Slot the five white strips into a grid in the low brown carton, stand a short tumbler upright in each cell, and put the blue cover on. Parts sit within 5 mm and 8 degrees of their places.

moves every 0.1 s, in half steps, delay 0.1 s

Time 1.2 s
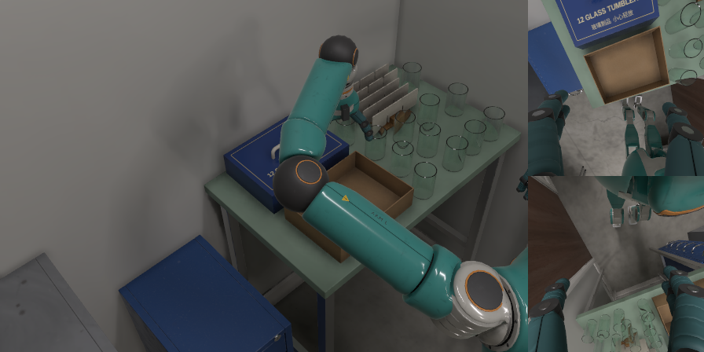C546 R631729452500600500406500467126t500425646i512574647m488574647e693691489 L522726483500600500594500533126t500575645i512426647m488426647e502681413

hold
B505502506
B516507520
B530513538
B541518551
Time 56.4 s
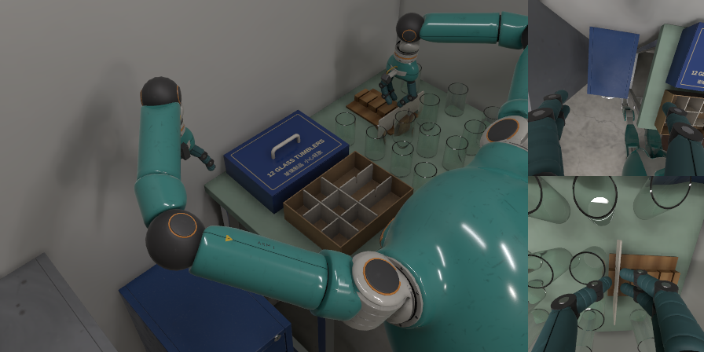C546 R572767569494600505429492570011t500486645i512513647m488513646e644702537 L440726459500600500570500572126t500575645i512426647m488426647e453680387

R514508525500512500500
R507506511
hold
hold
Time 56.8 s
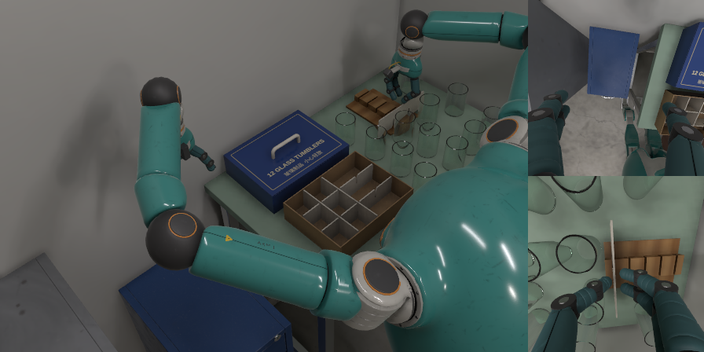C546 R575768574495600506435492575011t500486645i512513647m488513646e644702537 L440726459500600500570500572126t500575645i512426647m488426647e453680387

hold
R504508504
R508520507
R510536507
R508546507t500504500i500496500m500496500
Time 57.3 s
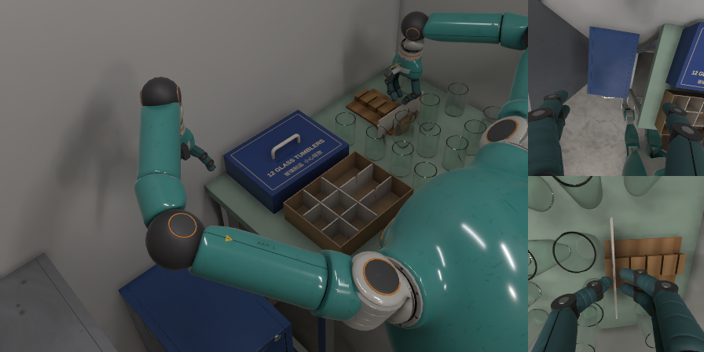C546 R576771575495600506434492575011t500486645i512513647m488513646e645703537 L440726459500600500570500572126t500575645i512426647m488426647e453680387

R504542504i500495500m500495500
R502530502t500504500
R500514500t500504500i500495500m500495500
Rt500504500i500495500m500495500
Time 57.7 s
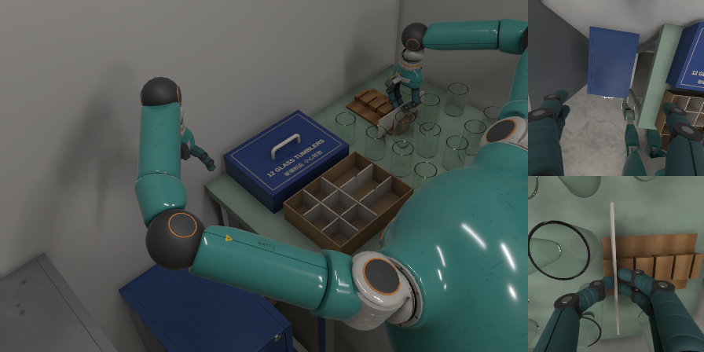C546 R577779575495600506434492575003t500489645i512510647m488509647e644705537 L440726459500600500570500572126t500575645i512426647m488426647e453680387

R500500500t500499500i500499500m500499500
Rt500505498i500496498m500496498
Rt500511495i500492496m500493496
Rt500515493i500490495m500490495
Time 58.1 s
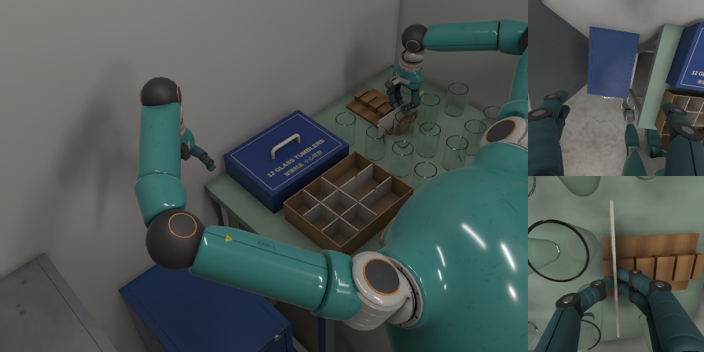C546 R577780575495600506434492575000t500490645i512507647m488507646e644705537 L440726459500600500570500572126t500575645i512426647m488426647e453680387

R500498500t500514493
R500488500t500514493i500489495m500489495
R500472500
R498446498
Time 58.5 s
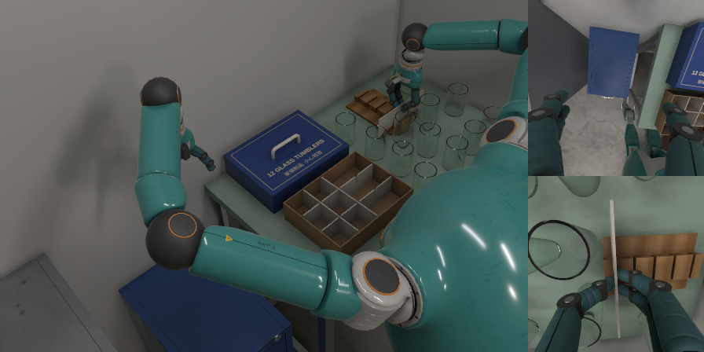C546 R577778575495600506434492575000t500492645i512507646m488507646e644705537 L440726459500600500570500572126t500575645i512426647m488426647e453680387

R498426496500498500500
R495420488500492500500
R490426477500486500500
R483448465500478500500
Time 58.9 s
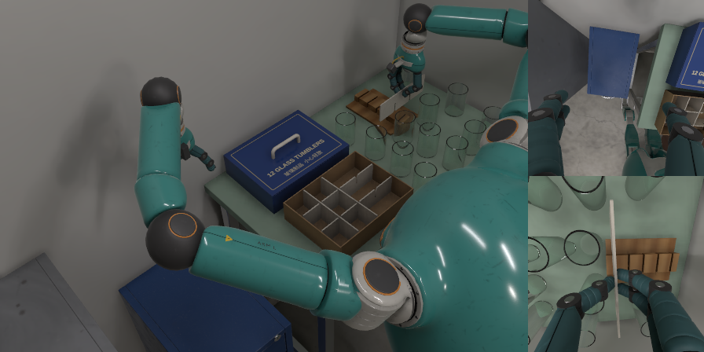C546 R576762573494600506431492572000t500492645i512507646m488507646e646701536 L440726459500600500570500572126t500575645i512426647m488426647e453680387

R477474454500472500500
R476490450500466500500
R474498446500464500500
R472502444500464500500
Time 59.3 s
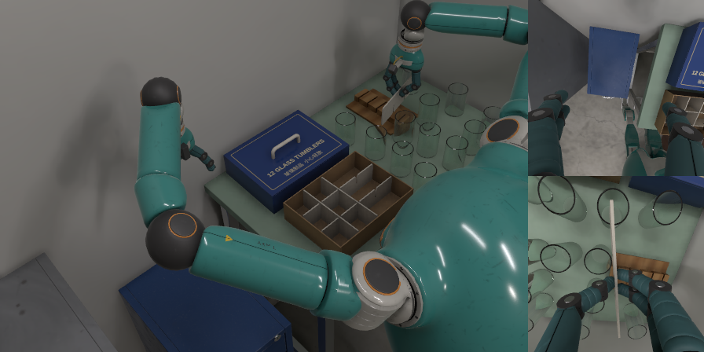C546 R571756563493600505417492555000t500492645i512507646m488507646e646699535 L440726459500600500570500572126t500575645i512426647m488426647e453680387

R472502444498464500500
R472500444498464500500
R472500444500464500500e485500507
R472500444500462500500
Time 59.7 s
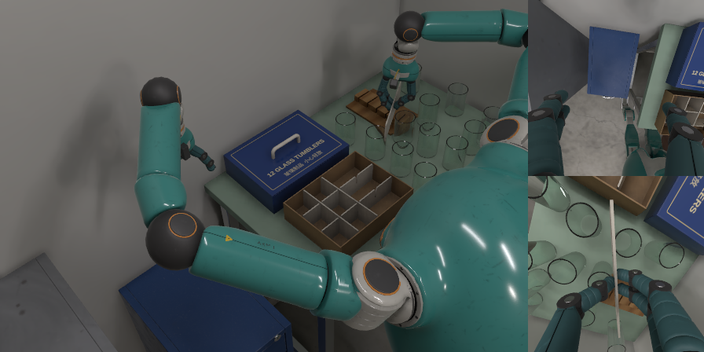C546 R564757549492600502404492526000t500492645i512507646m488507646e643700537 L440726459500600500570500572126t500575645i512426647m488426647e453680387

R472500444500462500500
R472500446498464500500
R472500444498464502500
R472500444500464502500
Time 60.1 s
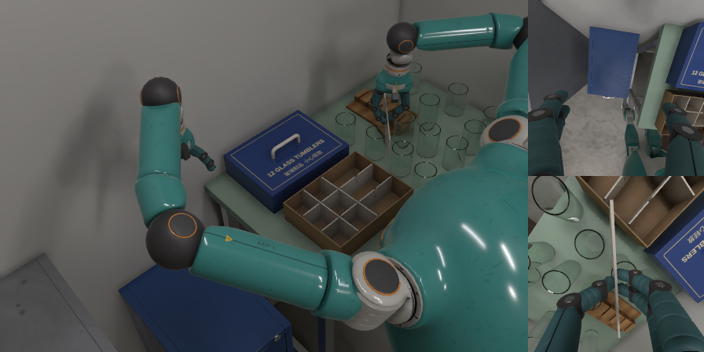C546 R559757538492600500400492502000t500492645i512507646m488507646e639701539 L440726459500600500570500572126t500575645i512426647m488426647e453680387

R472500444500464500500
R472500444498464500500
R472500444498464500500
R472502444500464500500e453506512
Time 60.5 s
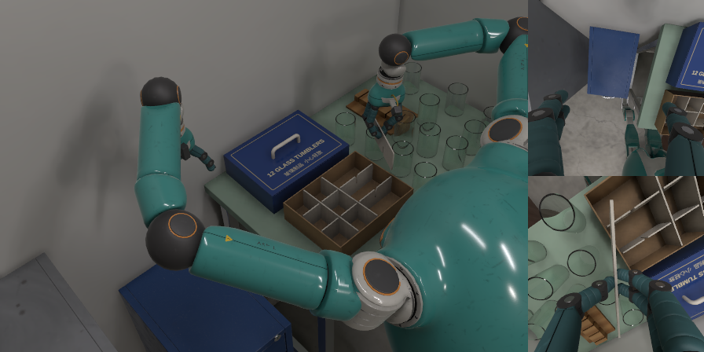C546 R553757525492600497404491474000t500492645i512507646m488507646e632704542 L440726459500600500570500572126t500575645i512426647m488426647e453680387

R472504446500464500500
R472504446500464500500
R474508444500464500500
R476514450498466502500
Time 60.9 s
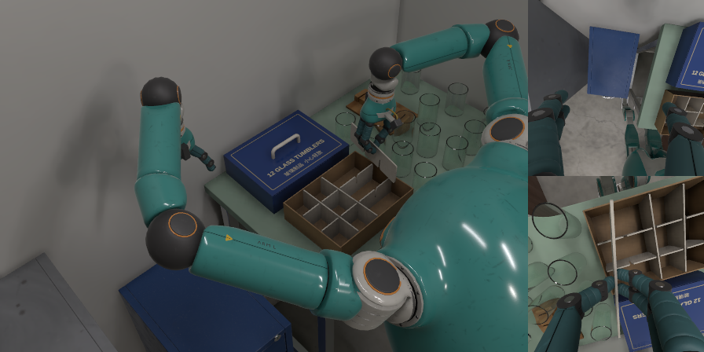C546 R546758511493600495417492445000t500492645i512507646m488507646e618708545 L440726459500600500570500572126t500575645i512426647m488426647e453680387

R479520456498470500500
R486522471500480500500
R491520483500490500500
R496512494
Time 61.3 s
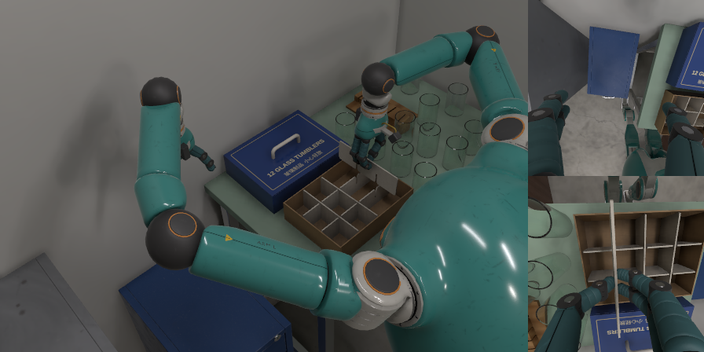C546 R543762504494600494427491433000t500492645i512507646m488507646e610712546 L440726459500600500570500572126t500575645i512426647m488426647e453680387

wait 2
R500500500
R500502500
R500510498
R502518498502502500500
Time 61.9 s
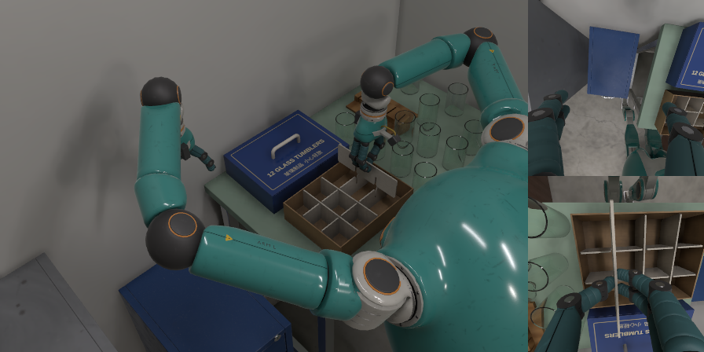C546 R543763504494600494427491433000t500492645i512507646m488507646e610712546 L440726459500600500570500572126t500575645i512426647m488426647e453680387

R502518500
R500514500
R500516500
R500520500
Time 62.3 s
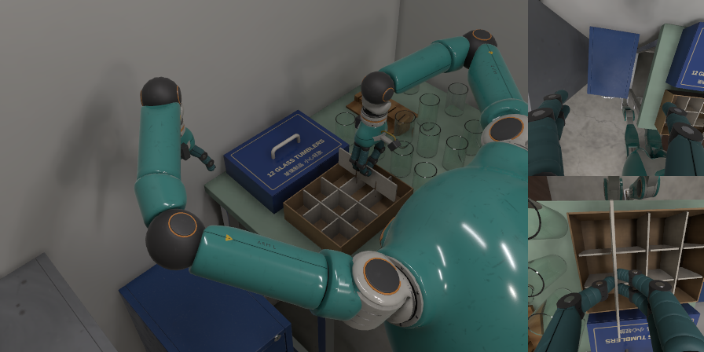C546 R543766504494600495426492433000t500492645i512507646m488507646e610714546 L440726459500600500570500572126t500575645i512426647m488426647e453680387

R500526500
R500530500
R500532500
R500530500
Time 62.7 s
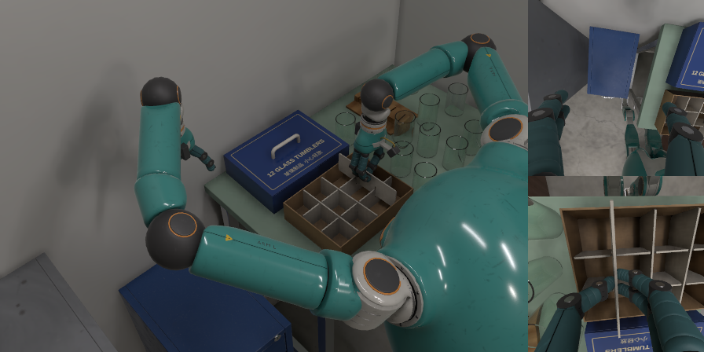C546 R543772504494600494426492433000t500492645i512507646m488507646e611717546 L440726459500600500570500572126t500575645i512426647m488426647e453680387

R500530500
R500528500
R500524502
R500518500
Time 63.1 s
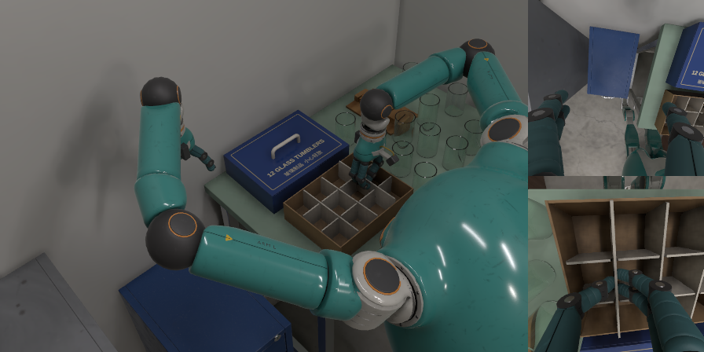C546 R543779504494600494426492433000t500492645i512507646m488507646e611721546 L440726459500600500570500572126t500575645i512426647m488426647e453680387

hold
R500502500
hold
hold
Rt500507497i500494498m500495498
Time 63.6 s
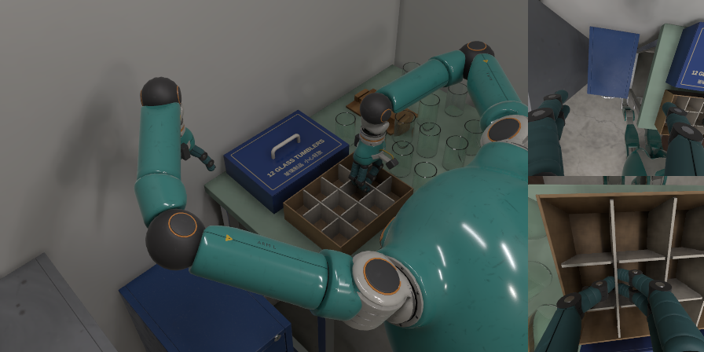C546 R543781504494600495426492433000t500492645i512507646m488507646e611722546 L440726459500600500570500572126t500575645i512426647m488426647e453680387

Rt500500499i500499500m500499500
Rt500498500i500502500m500502500
Rt500497500i500503500m500503500
Rt500497500i500504500m500504500
Rt500497500
Ri500504500m500503500
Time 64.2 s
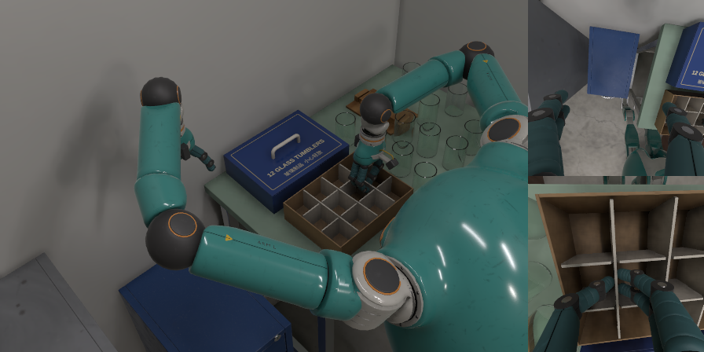C546 R543781504494600494426492433004t500489645i512509646m488510646e611722546 L440726459500600500570500572126t500575645i512426647m488426647e453680387

Rt500498500m500503500
R500494500
R500482500
R502466502t500491500i500509500m500509500
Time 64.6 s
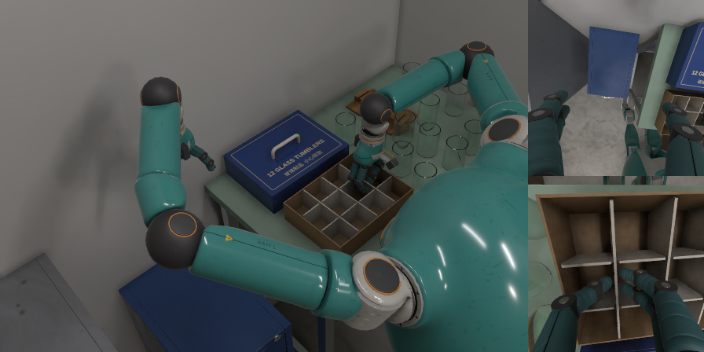C546 R543780504494600494426492433010t500486645i512513646m488513646e611722546 L440726459500600500570500572126t500575645i512426647m488426647e453680387

R503450508500498500500t500483500i500517500m500517500
R512448529500494498500t500476500i500524500m500524500
R524454558500488498500t500479500i500521500m500521500e546456496
R534466579500482500500
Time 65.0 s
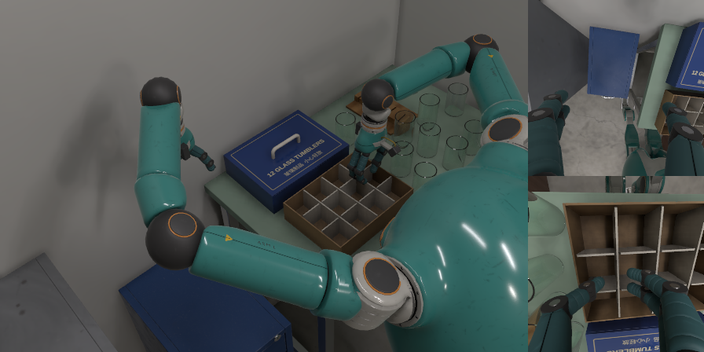C546 R544771507494600495428492432038t500472645i512527647m488527647e613716546 L440726458500600500570500572126t500575645i512426647m488426647e453680387

R537478591502478500500
R541488597502478498500
R541494599502478498500
R541498599502478498500
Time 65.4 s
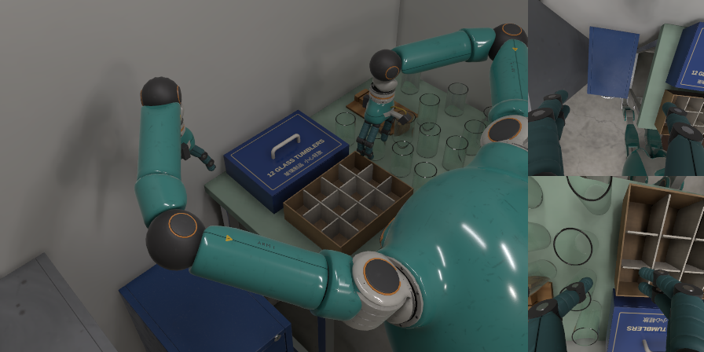C546 R552765526496600494439493421064t500459645i512540647m488540646e628709543 L440726459500600500570500572126t500575645i512426647m488426647e453680387

R541500597502478498500
R541500597504476500500
R541500599504476500500
R541500599504478498500
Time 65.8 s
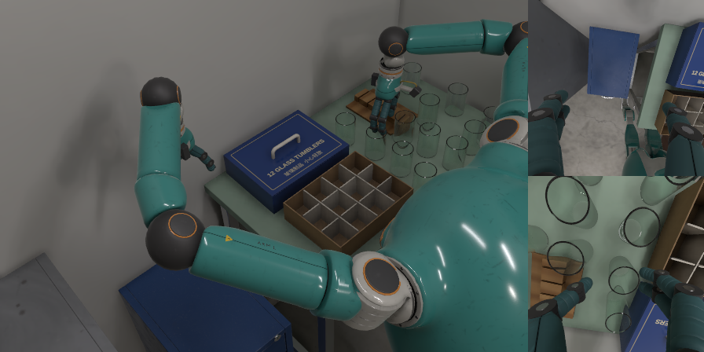C546 R561765548497600495453495412065t500458645i512540646m488540646e637707541 L440726459500600500570500572126t500575645i512426647m488426647e453680387

R541500599504478498500
R541500599504476500500e500498502
R541500597504476500500e492500503
R541498597504478500500e485506507
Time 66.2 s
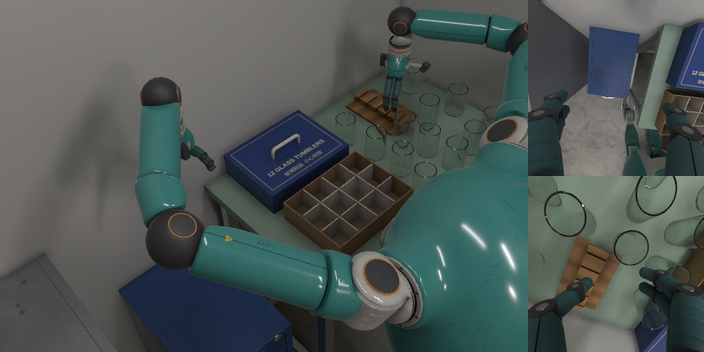C546 R570765571499600496469496405065t500458645i512540646m488540646e638706540 L440726459500600500570500572126t500575645i512426647m488426647e453680387

R541500599504478498500e479512508
R539500599504478498500
R539500599504476500500
R537498595504478500500
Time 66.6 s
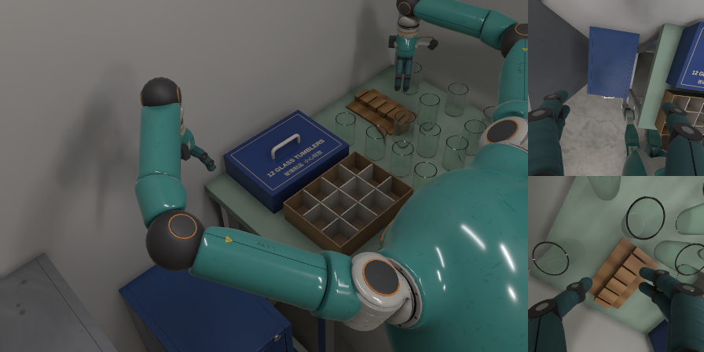C546 R580765596500600498487498401065t500458645i512540646m488540646e631710543 L440726459500600500570500572126t500575645i512426647m488426647e453681387

R534502585504480500500
R527502566504484500500
R517500543504490498500
R508500525502494498500
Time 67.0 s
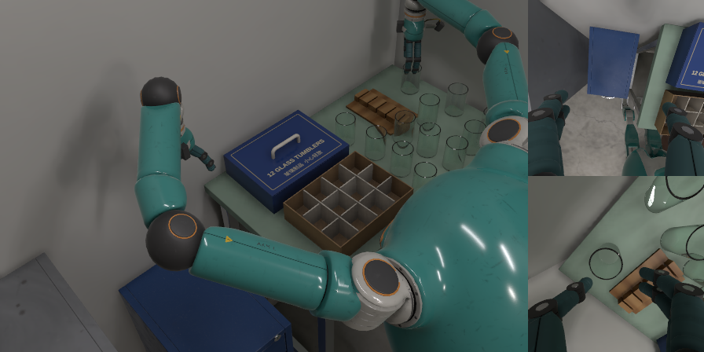C546 R587765611499600499500499400065t500458645i512540646m488540646e621712545 L440726459500600500570500572126t500575645i512426647m488426647e453681387

hold
hold
hold
hold
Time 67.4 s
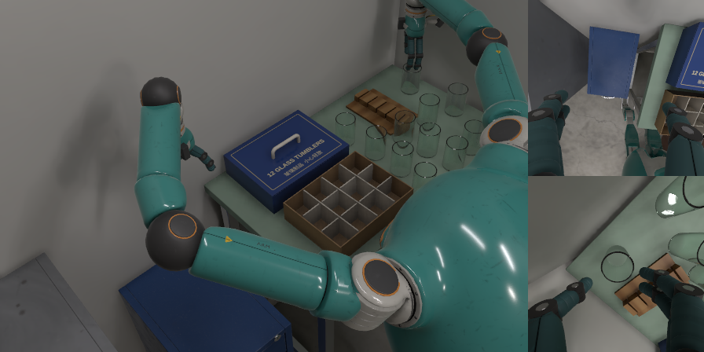C546 R588765614500600499503499400065t500458645i512540646m488540646e616713546 L440726459500600500570500572126t500575645i512426647m488426647e453681387

R504506500
R510516499
R510530497
R510540499
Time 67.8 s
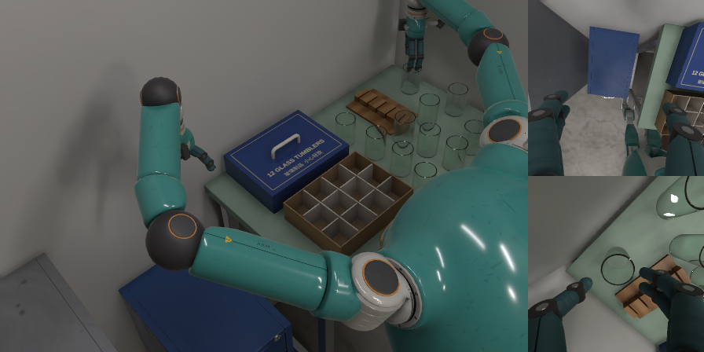C546 R589768614500600500502500400065t500458645i512540646m488540646e619714545 L440726459500600500570500572126t500575645i512426647m488426647e453681387

R506536500
R500524500
R498512500
hold
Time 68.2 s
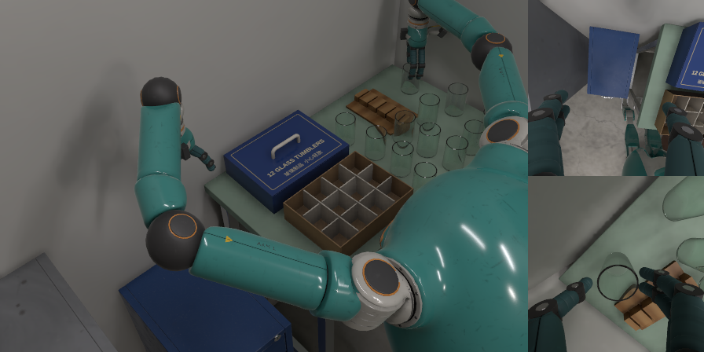C546 R590774614500600500502500400065t500458645i512540646m488540646e620717545 L440726459500600500570500572126t500575645i512426647m488426647e453681387

hold
Rt500504500i500496500m500496500
Rt500512500i500488500m500488500
Rt500512500
Rt500503500i500498500m500498500
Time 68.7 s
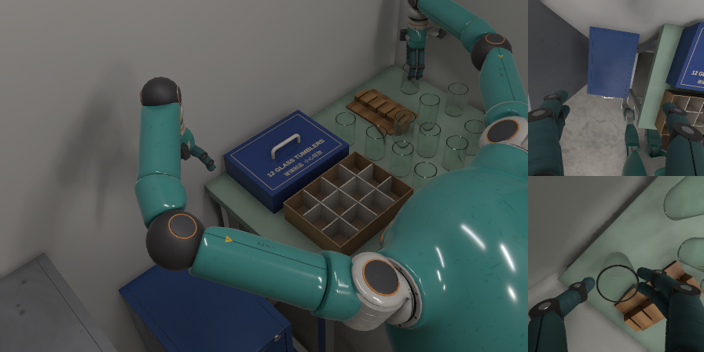C546 R590775614500600500502500400053t500465645i512534647m488534647e620717545 L440726459500600500570500572126t500575645i512426647m488426647e453681387

Rt500504499i500498499m500498499
Rt500508498i500495499m500495499
Rt500509498m500493499
Rt500511498i500491499m500491499
hold
Rt500511498m500491498
hold
R500498498
R500488498
R500472498
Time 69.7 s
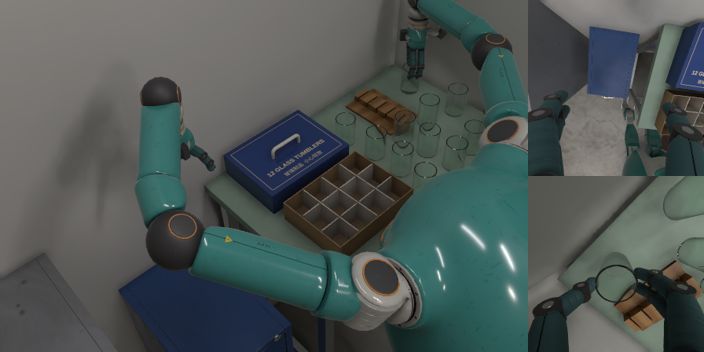C546 R590774614500600500502500400048t500467645i512532647m488532646e620717545 L440726459500600500570500572126t500575645i512426647m488426647e453681387

R494446494
R487426483e513460493
R475422462
R460430443500498500500
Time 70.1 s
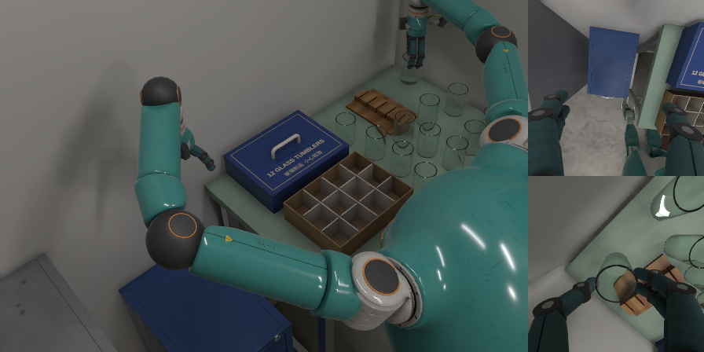C546 R587759609500600500502500400048t500467645i512532647m488532646e623709544 L440726459500600500570500572126t500575645i512426647m488426647e453680387

R449450428
R442462419
R440478413498498500500
R437490411
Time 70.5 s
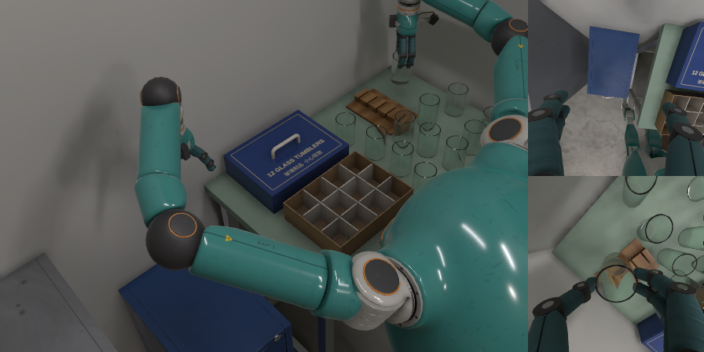C546 R577751595500600501503501400048t500467645i512532647m488532646e629706543 L440726459500600500570500572126t500575645i512426647m488426647e453680387

R438496413498498500500
R436498413e490494503
R436500413498498500500e486496503
R436500413e477504506
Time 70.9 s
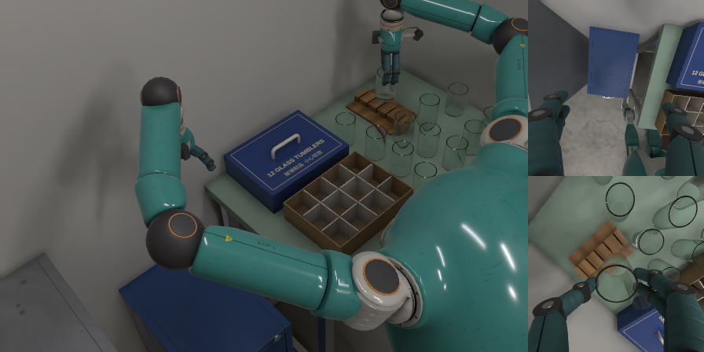C546 R563751575500600500505500400048t500467645i512532647m488532646e630705543 L440726459500600500570500572126t500575645i512426647m488426647e453681387

R438500413498498500500e469504508
R438500413
R438498413498498502500
R438502413498498500500
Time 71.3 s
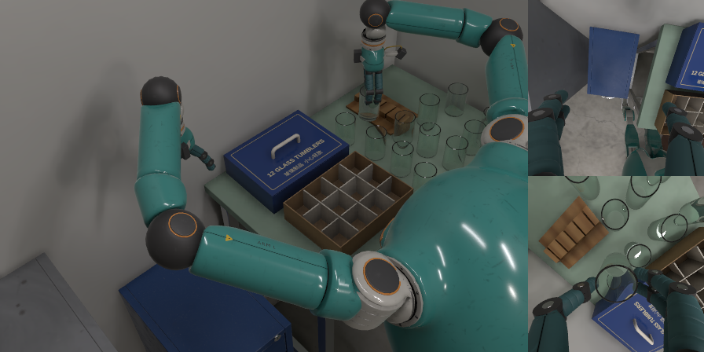C546 R548751553500600500507500400048t500467645i512532647m488532646e620706545 L440726459500600500570500572126t500575645i512426647m488426647e453680387

R436498413498498500500
R436498413
R436500413498498500500e428500500
R436500413
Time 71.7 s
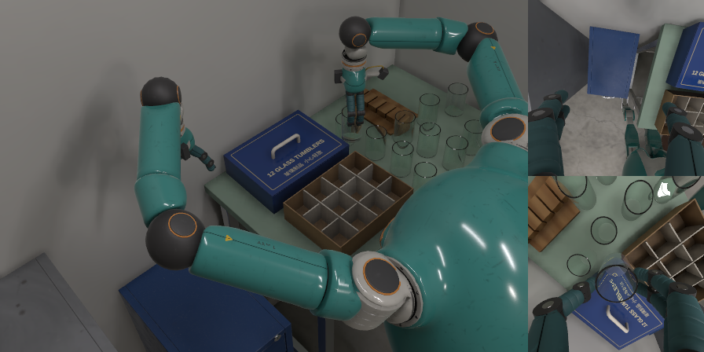C546 R534751533500600499508499400048t500467645i512532647m488532646e605708545 L440726459500600500570500572126t500575645i512426647m488426647e453680387

R436498413500498500500
R438500413
R438500413500498500500
R438500413e420478476
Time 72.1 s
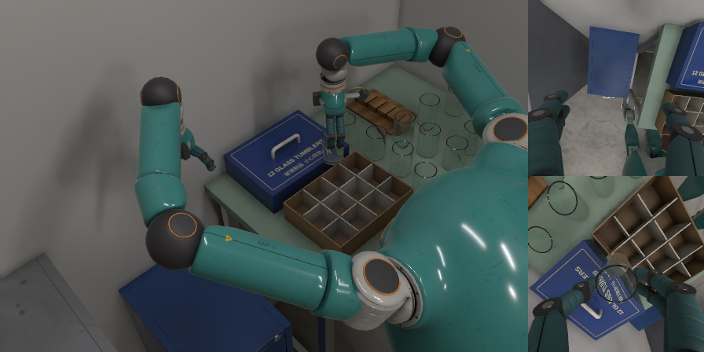C546 R522751516501600499509499400048t500467645i512532647m488532646e591709544 L440726459500600500570500572126t500575645i512426647m488426647e453680387

R436500413498498502500e422470470
R438502415498498502500
R444512423
R453522436500498500500
